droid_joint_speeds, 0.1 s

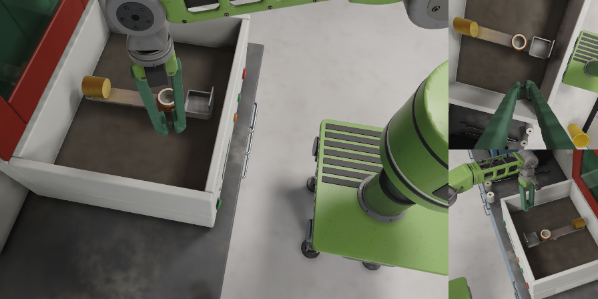R joints 78 54 47 0 79 78, 230 -727 300, 1 0 -100, -40 92 0, 10. Torso joints 153. Camera 576 -552 939, -43 -7 -90, -18 98 1

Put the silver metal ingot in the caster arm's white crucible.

[0.30, 0.20, -0.38, 0.00, 0.17, -0.30, 1.00, 0.000]
